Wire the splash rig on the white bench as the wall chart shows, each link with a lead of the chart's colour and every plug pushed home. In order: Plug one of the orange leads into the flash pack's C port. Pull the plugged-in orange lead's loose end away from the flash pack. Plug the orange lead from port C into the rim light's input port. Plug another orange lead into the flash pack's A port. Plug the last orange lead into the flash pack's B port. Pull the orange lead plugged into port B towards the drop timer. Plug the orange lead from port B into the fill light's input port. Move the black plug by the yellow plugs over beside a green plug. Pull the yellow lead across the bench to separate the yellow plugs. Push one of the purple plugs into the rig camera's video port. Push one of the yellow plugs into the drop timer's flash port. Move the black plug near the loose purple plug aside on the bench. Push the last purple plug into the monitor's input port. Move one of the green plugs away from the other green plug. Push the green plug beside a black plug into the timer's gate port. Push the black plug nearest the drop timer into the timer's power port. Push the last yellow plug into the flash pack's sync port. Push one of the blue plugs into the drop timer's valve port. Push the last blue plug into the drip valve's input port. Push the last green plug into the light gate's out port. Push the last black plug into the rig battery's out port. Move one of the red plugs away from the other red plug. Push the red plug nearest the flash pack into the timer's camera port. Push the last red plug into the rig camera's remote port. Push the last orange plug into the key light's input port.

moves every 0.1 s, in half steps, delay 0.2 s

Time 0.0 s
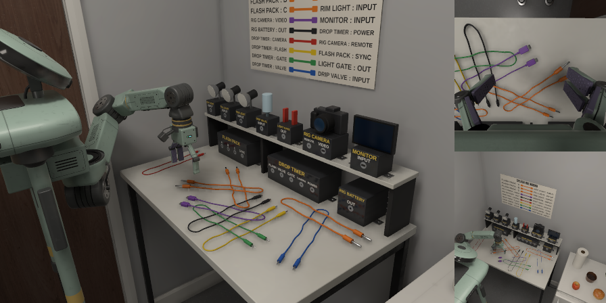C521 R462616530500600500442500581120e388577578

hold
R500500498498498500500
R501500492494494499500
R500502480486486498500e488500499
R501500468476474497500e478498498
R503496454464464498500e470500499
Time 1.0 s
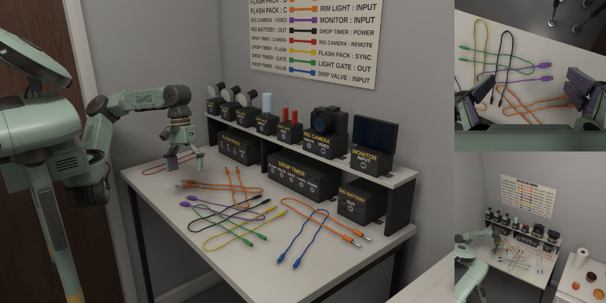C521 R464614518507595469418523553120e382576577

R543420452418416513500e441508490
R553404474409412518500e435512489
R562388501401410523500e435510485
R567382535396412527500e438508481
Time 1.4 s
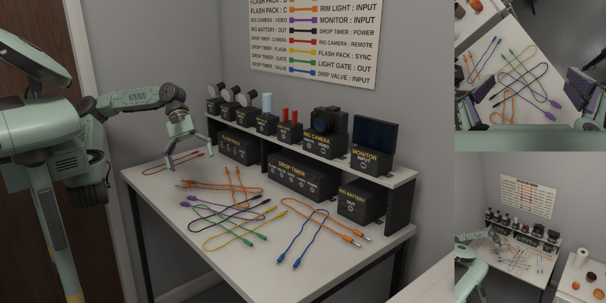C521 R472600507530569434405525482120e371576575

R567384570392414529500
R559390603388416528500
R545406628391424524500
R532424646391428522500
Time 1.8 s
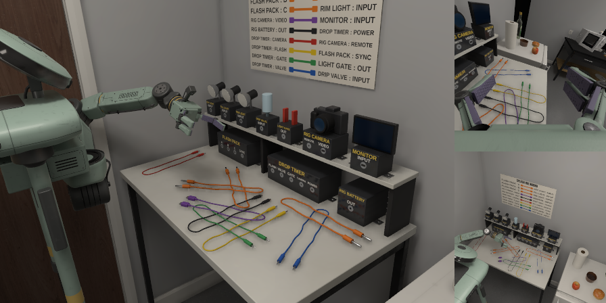C521 R486575517568523431439467428120e358577571

R518446653398436517500
R502466651408444512500
R489482640417450507500
R481492617431458503500
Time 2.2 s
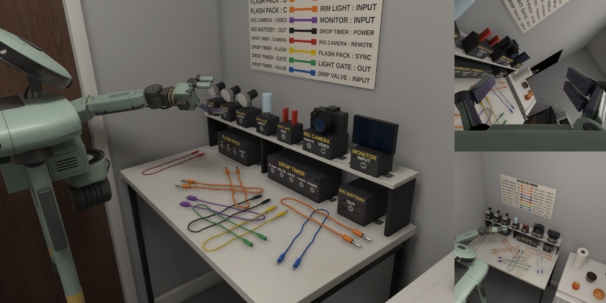C521 R492560548595495468481411458120e346578565

R480500592445466502500
R483504567460476502500
R487504543476484499500
R496502518492494499500
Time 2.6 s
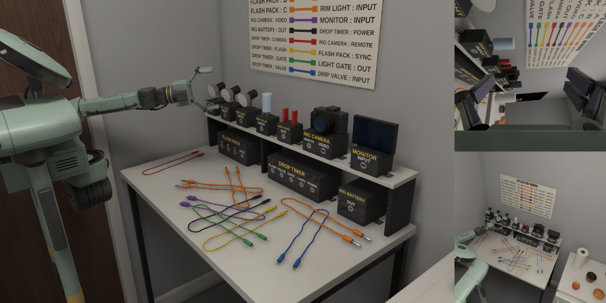C521 R488559571600490500490400501120e339578560

R500502504498498500500
hold
hold
hold
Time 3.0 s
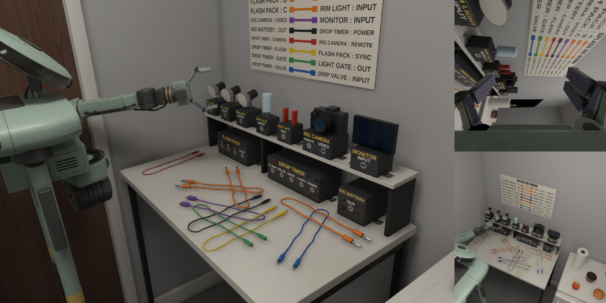C521 R487560575599490505490401508120e338579559

R500498502498498500500
R499496508490496499500
R498496518478492500500
R497496530466488498500
R496498540454482497500
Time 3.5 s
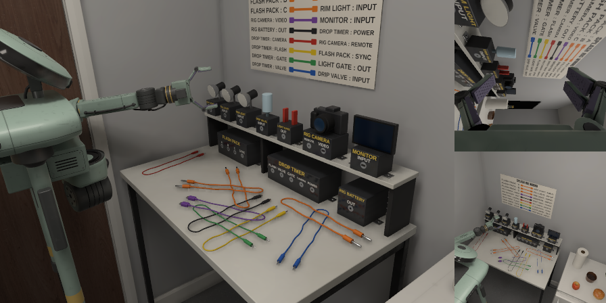C521 R487559576599490508489401513120e338579559

R491502547442476496500
R486510553432472495500
R480524554422468494500
R472538551416466495500
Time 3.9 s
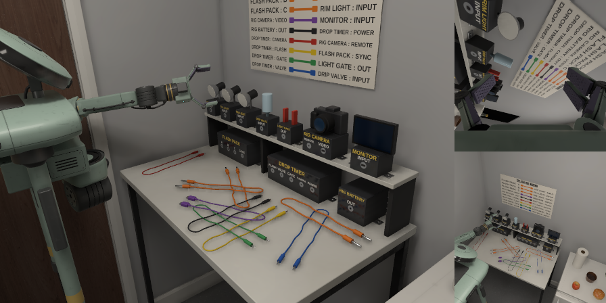C521 R486559586596494526482414548120e338578559

R465554544410462496500
R458568534406456498500e502500502
R450582517403452500500e504502504
R440594499403450502500e502498500
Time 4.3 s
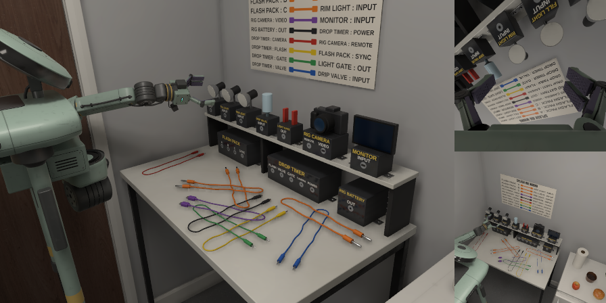C521 R479569596586515548461460583120e338579559

R432598479405446506500e502494500
R426594458412446513500e506494501
R420588441420448517500e506494501
R415576430427448522500e506496503
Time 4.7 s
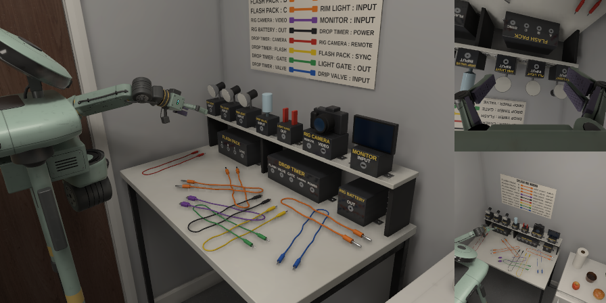C521 R465589594565555552429518568120e338579560

R412560424435450527500e508494503
R412548422444454530500e508494503
R414534424452460533500e508494503
R417522431460464532500e508496503
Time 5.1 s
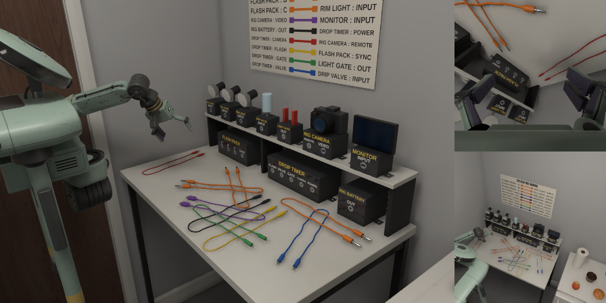C521 R446605579536587534407530522120e338580560

R428512440471470529500e506496503
R439504451477478526500e506496503
R454500465483484522500e506496503
R468498476488488517500e506496503
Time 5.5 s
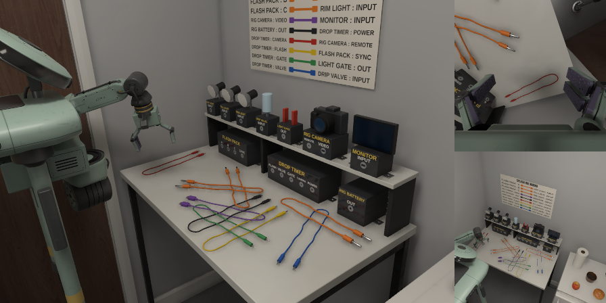C521 R429609564509598515401511491120e338579560

R483500488e506500503
R494500497498498504500
hold
R502500500
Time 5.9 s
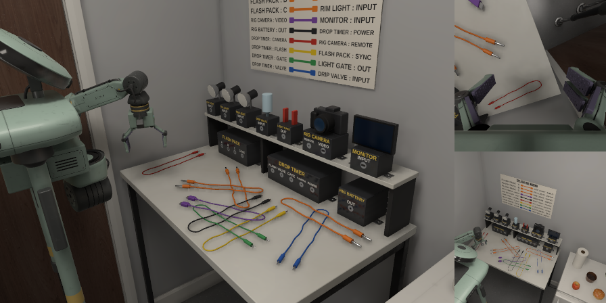C521 R423609559499600509401501483120e339579560

hold
B501499500
B504494500
B510486500
B516477500
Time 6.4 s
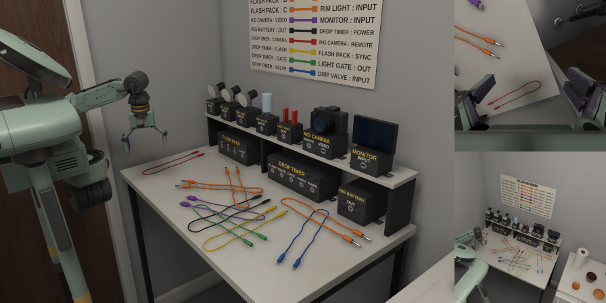C521 R423609559499600508401500483120e339579560

B520470500
B523467500
B524466500
B522469500
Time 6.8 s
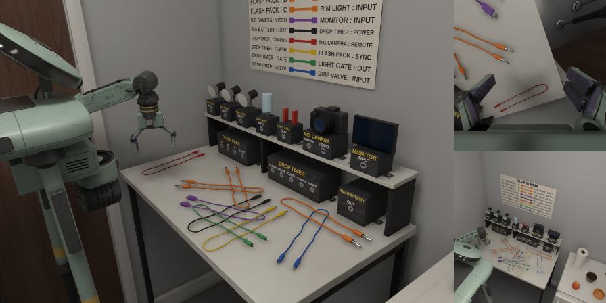C521 R433609556499600508401500483120e350579556

B518474500
B513481500
B507490500
hold
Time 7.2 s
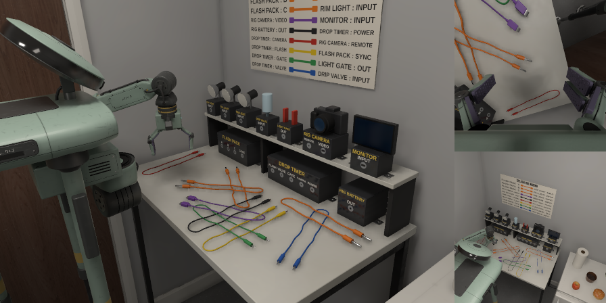C521 R449609550498600508401500483120e366579551

hold
hold
hold
hold
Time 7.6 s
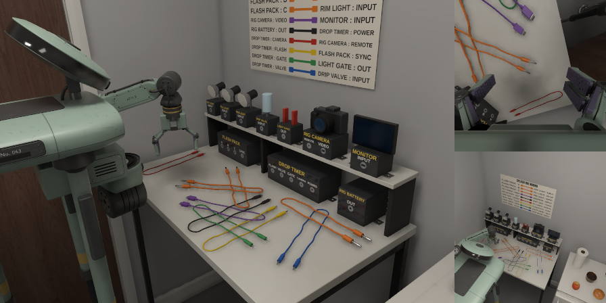C521 R452609549498600508401500483120e368579550

R521508514500500500460
R545518531500500500460
R573530550502500500460
R590540562502500500460
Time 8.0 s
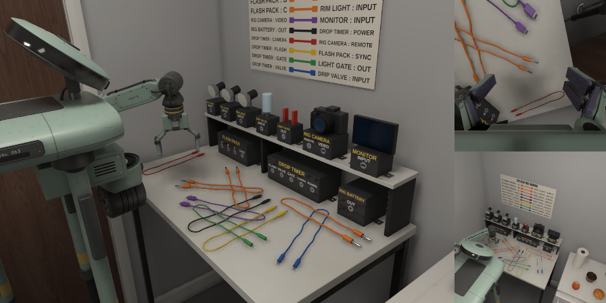C521 R455610551499600508401500483116e370579551

R596548565502498500460e580498543
R596552565502498498460e580504539
R594558564504500498460e580514539
R586564560504500498460e575522534
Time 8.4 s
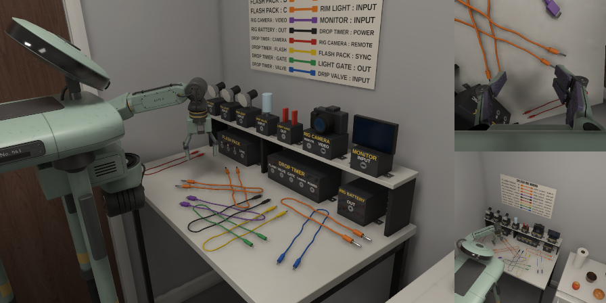C521 R474619565497600508402499482083e385578560

R571560548504500498460e561524527
R549550533502500498465e540522518
R530534521
R517522514
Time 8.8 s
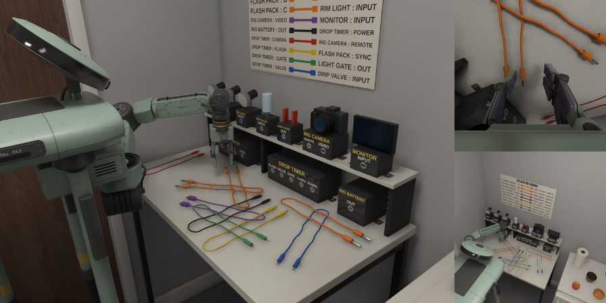C521 R491632576497600509402499482046e402582568

R509514507502500498500
hold
R500502500
hold
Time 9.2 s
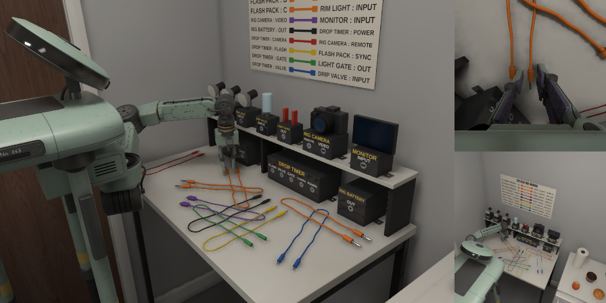C521 R495636579498599510402499482025e406585569

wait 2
R500502500
R500506502
R498510502
R498512502
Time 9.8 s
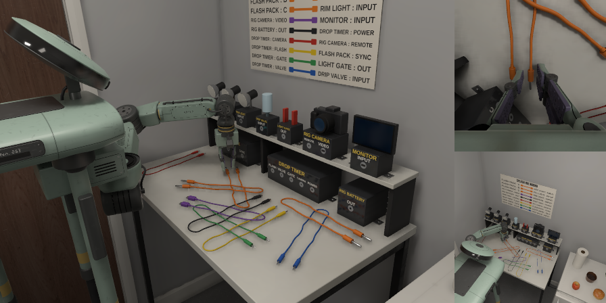C521 R495637579498599510402500482025e406585570

R498512500
R500512500
R500510500
R500510500
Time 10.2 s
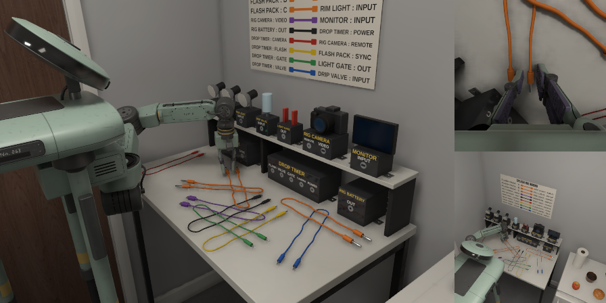C521 R494639579498599510402500482025e406586570

R500512500
R500512500
R500510500
R500510500
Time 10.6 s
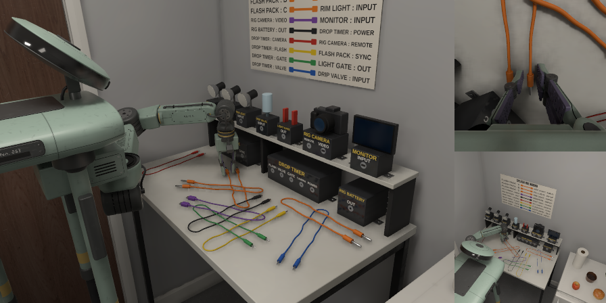C521 R494642579498599510402500482025e406587570

R500512500
R500510500
R500500500
hold
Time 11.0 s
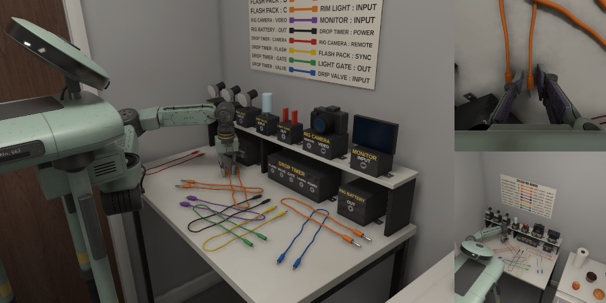C521 R494643579498599510402500482025e405589571

hold
hold
hold
hold
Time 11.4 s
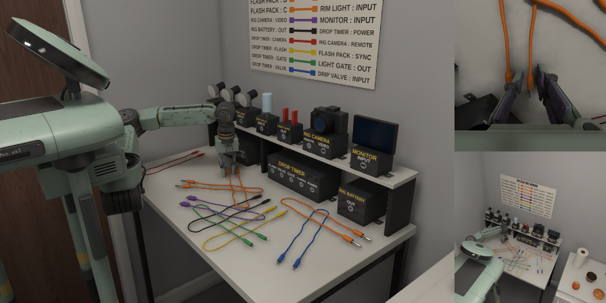C521 R494643579498599510402500482025e406589571

R500500502500498500475
hold
hold
hold
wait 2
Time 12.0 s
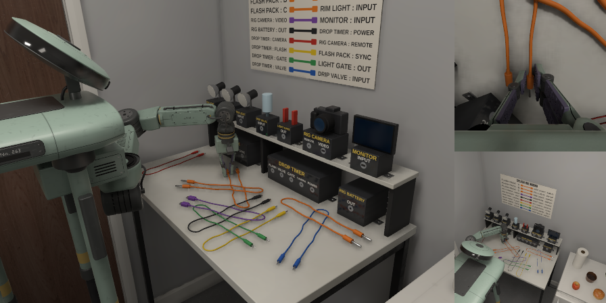C521 R494643579498599510402500481014e406589571

hold
R500484500
R500466500500502498500
R498444504500516500500
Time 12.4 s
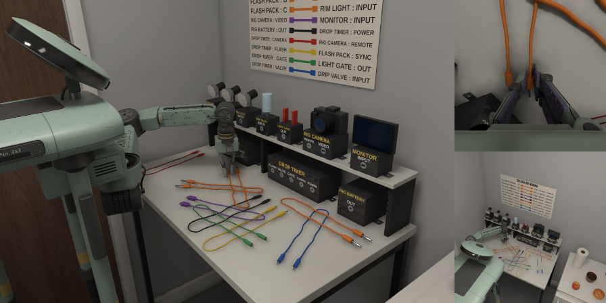C521 R494643579498599510402500481013e406589571

R493428509500534500500
R484430518500554500500e483486492
R472440531500570500500e473496493
R459466544500576500500e462518498
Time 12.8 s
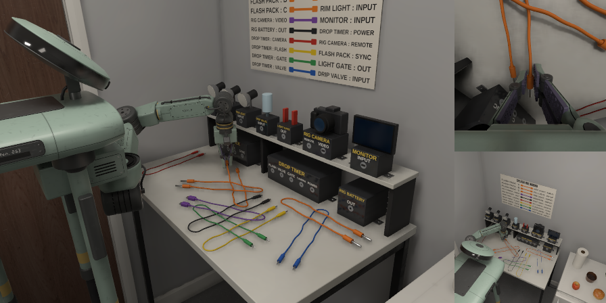C521 R494632580500599511400500494012e405586570

R452494555500576500500e458536501
R455516560500574502500e465546504
R469528559502570502500e474528499
R499538550502556500500e494506499
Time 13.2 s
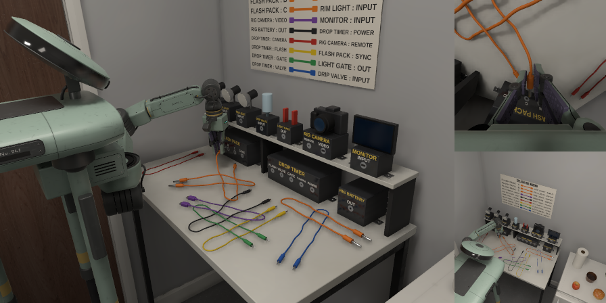C521 R485624589506599509412501548012e396589569

R522540537502536500500e517508508
R528532523502518500500e523512511
R519522514502506500500
R509510507
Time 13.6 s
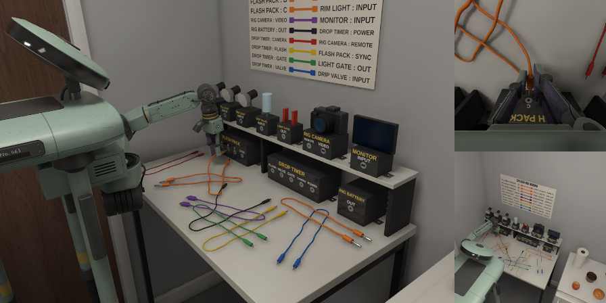C521 R484631600508599506439501580012e396594570

R506504503
hold
hold
hold
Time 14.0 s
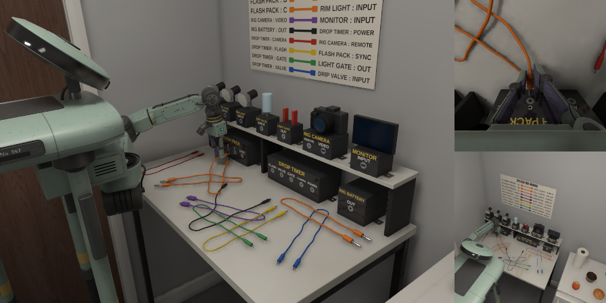C521 R487635602509599506442500581012e398595571

hold
hold
R502500502
R505500507
R507502509500498500500
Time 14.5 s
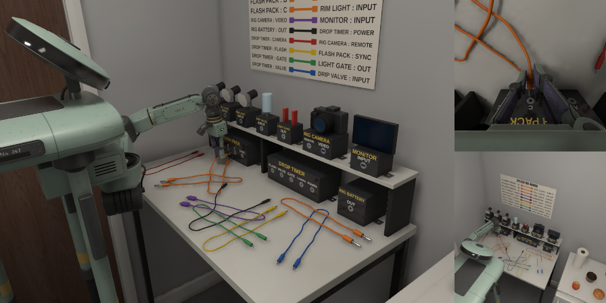C521 R487635602509599506441500581012e398595571

R509500507
R509500507
R509500507
R509500507
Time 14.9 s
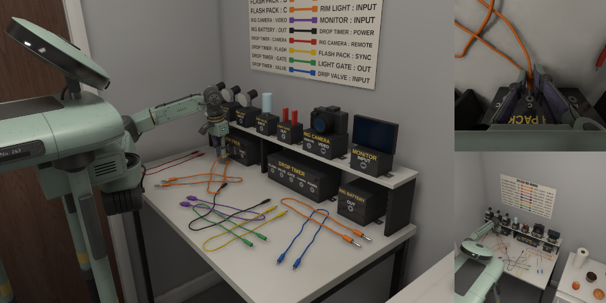C521 R489635604508599506441500581012e400595571

hold
R502500502
hold
hold
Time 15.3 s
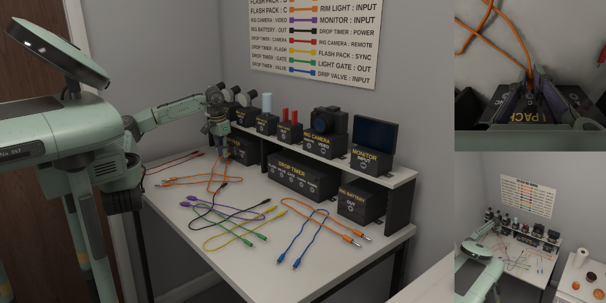C521 R490635605508599506441500581012e402595572

R508500505
R513500509
R515500512
R515500512502500496500
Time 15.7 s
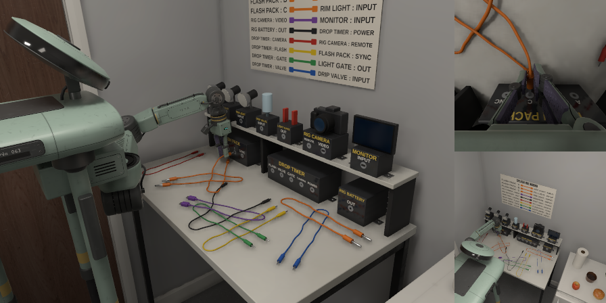C521 R491635606509599506441500581012e403595572

R517502514507500491500
R515500512509500487500e486504498
R521500514509500487500e492502499
R524502517e500502500
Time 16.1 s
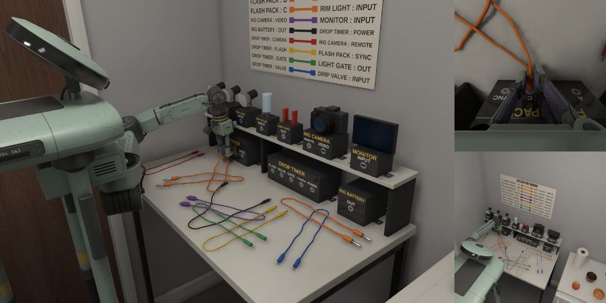C521 R493635607511599508441500581012e404596573

R519500512507498495500
R509500507
R504500502502500496500
R498500500502500498500
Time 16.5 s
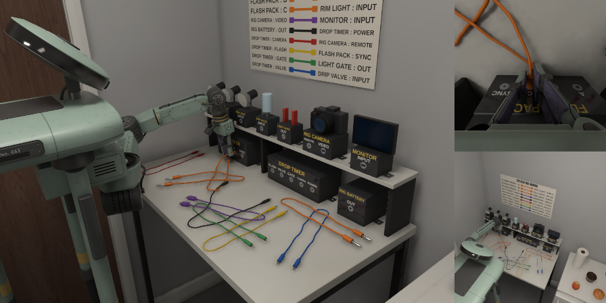C521 R495635609514598511441500581012e404596572

R496500498
hold
hold
R500500500500500500511
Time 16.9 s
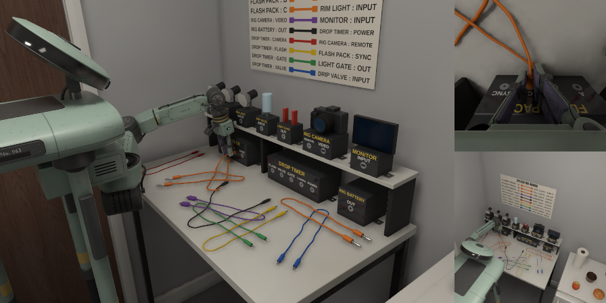C521 R495635608515598512441500581012e403596572

R500500500500500498500
hold
hold
hold
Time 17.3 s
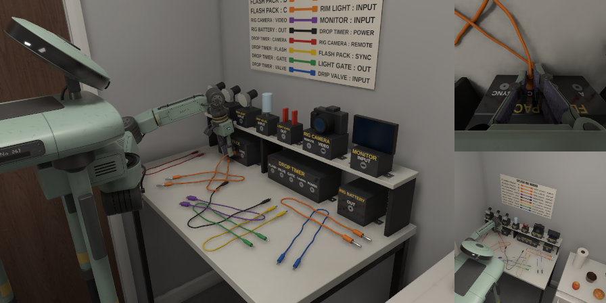C521 R495635608516598512441500580012e402596572

hold
hold
hold
hold
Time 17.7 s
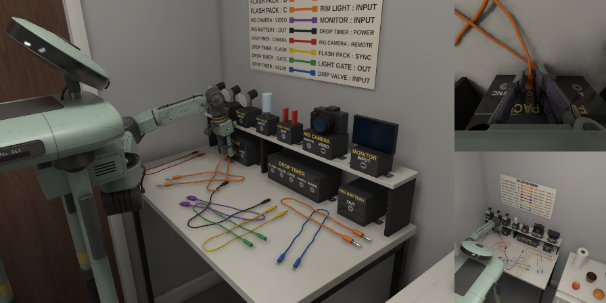C521 R495635608516598512441500580024e402597572

R494486495
R487472491
R476466483500494502500
R471470475498482504500
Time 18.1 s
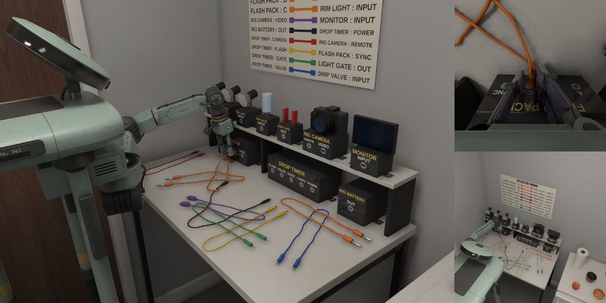C521 R494633608516598512441500580023e402596572

R478482461493458505500e491468489
R491496453489436509495e509462491
R508510449485422510500e528470497
R519520452483418508500e538482502
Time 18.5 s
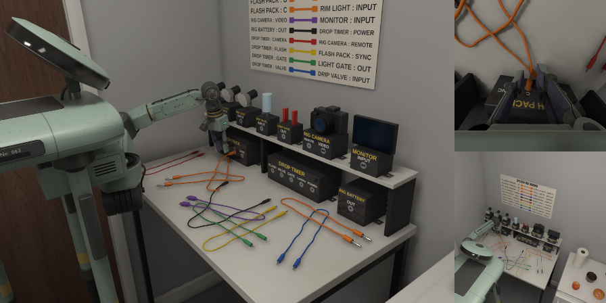C521 R489628601511599512424500565024e398591570

R520532460483424504500e532494505
R518536466486432502500e523504507
R510534479490458501500e511508505
R505528490496480500500
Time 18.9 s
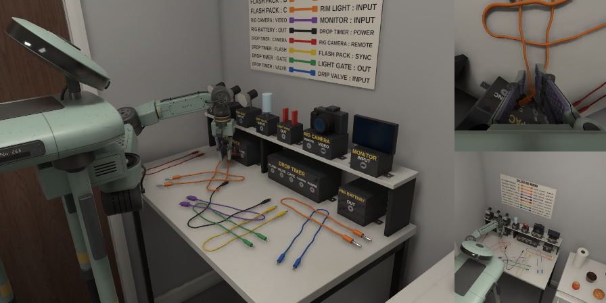C521 R493633591501600503401500512019e405587570

R502516498498494500500
R500508500
hold
hold
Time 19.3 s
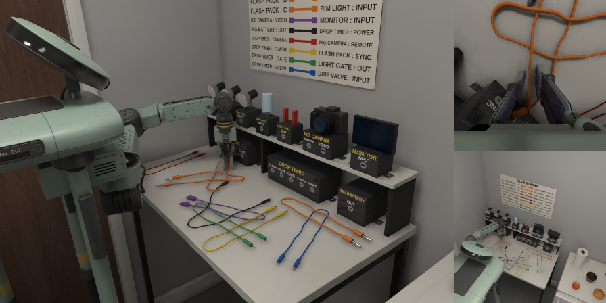C521 R494638589500600500400500497018e406588571

hold
R502508500
R502514500500502500500
R502518500
R500516500
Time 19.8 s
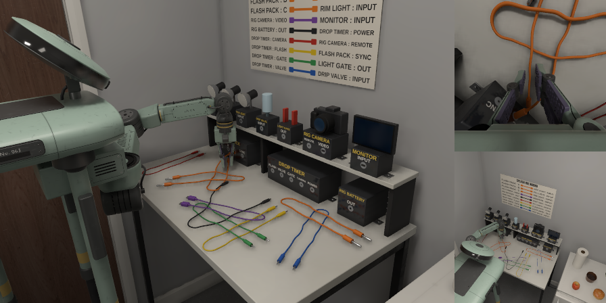C521 R494639589500600500400500498019e406589571

R500514500
R500512500
R500508500
hold
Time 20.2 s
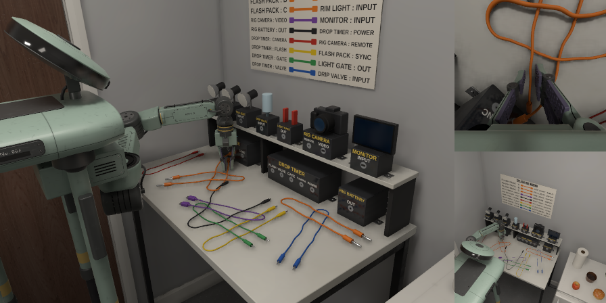C521 R494643589500600500400500498019e406591572

hold
R500500500500500500482
R500502500
hold
